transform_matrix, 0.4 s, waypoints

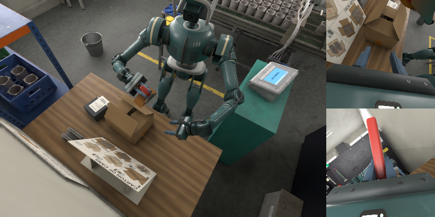R 535 -72 411, 47 86 23, 84 -35 -40, 22. L 589 72 250, -6 -77 -64, -100 8 0, 52. Base. Camera 994 145 1099, -50 -14 -85, -34 94 4
right matrix: 0.263 0.845 0.467 0.535 -0.378 -0.355 0.855 -0.072 0.888 -0.401 0.226 0.411; gripper: 0.022
left matrix: -0.051 -0.997 -0.057 0.589 -0.634 0.076 -0.769 0.072 0.771 -0.003 -0.636 0.250; gripper: 0.052
base: 0.000 0.000 0.000

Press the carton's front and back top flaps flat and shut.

right matrix: -0.092 0.734 0.673 0.547 -0.514 -0.614 0.599 -0.157 0.853 -0.291 0.434 0.440; gripper: 0.000
left matrix: -0.081 -0.992 -0.094 0.583 -0.631 0.124 -0.766 0.015 0.771 -0.003 -0.636 0.249; gripper: 0.110
